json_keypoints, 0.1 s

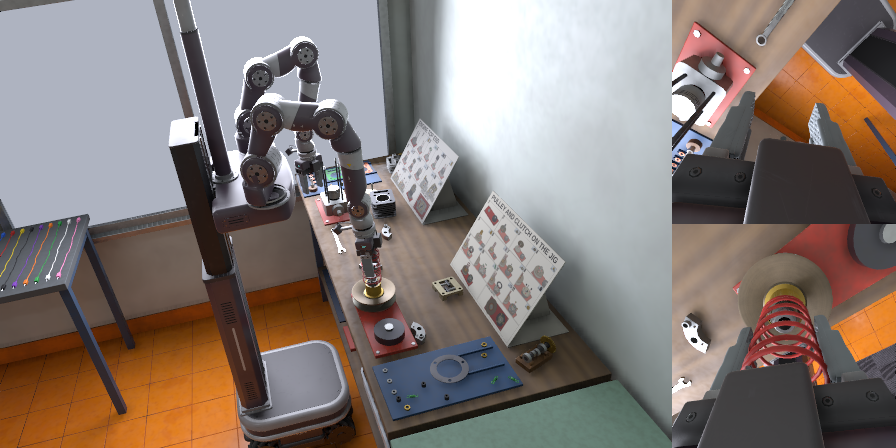R 329 -282 154, 7 -3 -100, -41 -91 -1, 60. L 235 189 220, 1 0 -100, -87 -50 0, 57. Base. Camera 42 -1646 1188, 12 84 -53, 97 -21 -11
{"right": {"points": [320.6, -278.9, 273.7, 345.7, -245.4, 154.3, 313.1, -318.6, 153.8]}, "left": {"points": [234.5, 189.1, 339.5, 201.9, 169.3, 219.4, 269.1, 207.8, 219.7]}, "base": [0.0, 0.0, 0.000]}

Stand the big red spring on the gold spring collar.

{"right": {"points": [322.6, -278.8, 270.2, 345.3, -250.7, 150.6, 316.7, -314.8, 150.6]}, "left": {"points": [235.2, 188.7, 339.4, 202.5, 169.2, 219.2, 269.8, 207.6, 219.6]}, "base": [0.0, 0.1, 0.000]}
